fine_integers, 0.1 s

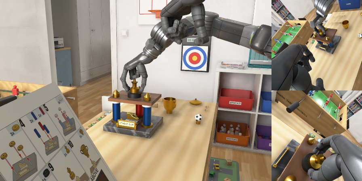R 560 -293 901, -1 0 -100, 92 -39 -1, 39, tips 15 20 124, 24 73 125, 6 73 125, -10 41 59, -22 40 54. L 449 24 1079, -12 -6 -99, -50 87 0, 28, tips 16 -17 107, 16 -76 108, 6 -44 74, -10 -40 66, -21 -39 60. Base. Camera 596 604 1125, -4 -97 -25, -100 5 0
56038,-29344,90105,-26128,-17314,65,3874,1491,1956,12389,2370,7317,12523,570,7342,12497,-966,4148,5913,-2199,4039,5354,44855,2429,107919,7754,-29064,476,2757,1595,-1724,10696,1609,-7605,10781,626,-4357,7393,-968,-3987,6614,-2113,-3878,5954,0,0,0

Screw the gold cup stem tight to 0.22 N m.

56025,-29398,90155,-21457,-22900,-19,3941,1505,2006,12394,2368,7367,12522,567,7349,12494,-970,4093,6327,-2090,3931,5671,44879,2392,107947,7754,-29068,472,2750,1593,-1743,10698,1599,-7594,10779,628,-4358,7403,-973,-3982,6605,-2090,-3874,5958,15,-6,1
